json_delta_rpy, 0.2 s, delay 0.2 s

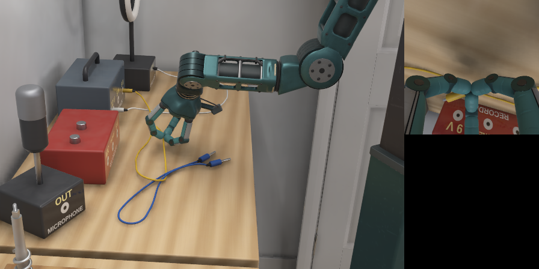R 382 342 30, 27 30 -92, -73 68 1, 3, tips 0 -10 137, 7 4 135, -10 6 137. Base. Camera -746 840 649, 79 -42 -44, -46 -89 3

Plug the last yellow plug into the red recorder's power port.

{"arm": {"position": {"x": 7.3, "y": 5.4, "z": -0.7}, "rotation": {"roll": -4.3, "pitch": -0.1, "yaw": 8.6}, "grip": 0.01, "index": {"index_x": -0.3, "index_y": 0.4, "index_z": 1.2}}}
